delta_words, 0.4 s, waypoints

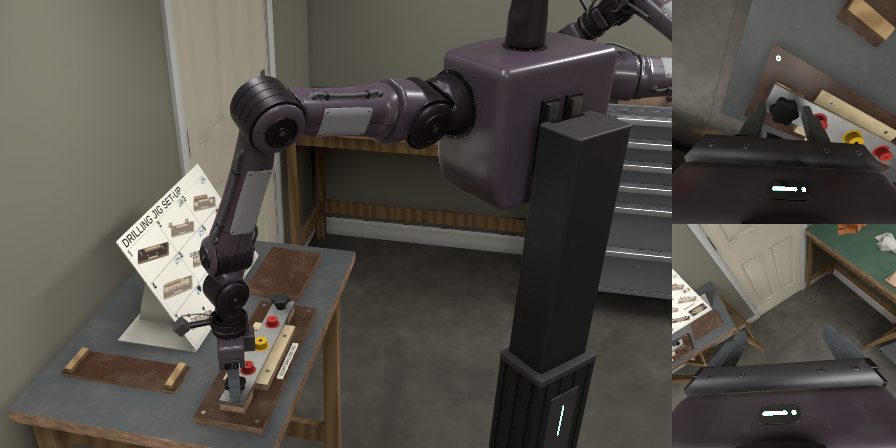R 526 452 1733, -58 66 48, 68 7 73, 110. L -204 891 1025, -1 100 0, -16 0 99, 52. Base. Camera 968, 0 47 88, 100 1 0

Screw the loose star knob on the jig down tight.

R near 1 tipaway 0 L right 2 up 31 near 1 tipaway 0 open 8 B500500500
